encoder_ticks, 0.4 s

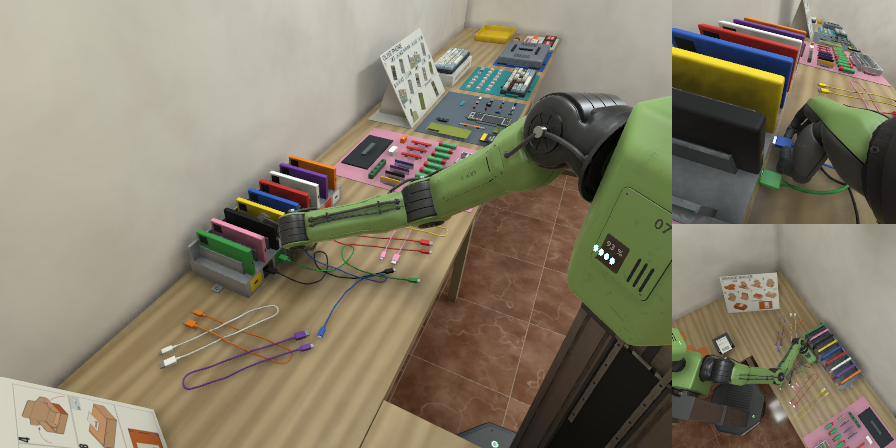R joints 10 40 64 -87 138, 374 -615 17, 26 -28 -92, -79 -61 -3, 2, tips 15 36 106, 18 60 107, 7 45 63, -10 43 55. Torso joints 772. Base. Camera 540 224 789, -25 -74 -63, -94 33 -2
2157,2507,2779,1053,3619,2,15,36,106,18,60,107,7,45,63,-10,43,55,772,0,0,2048

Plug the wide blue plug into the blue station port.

2195,2507,2728,1075,3600,0,20,57,91,23,38,93,7,45,63,-10,43,55,772,0,0,2048
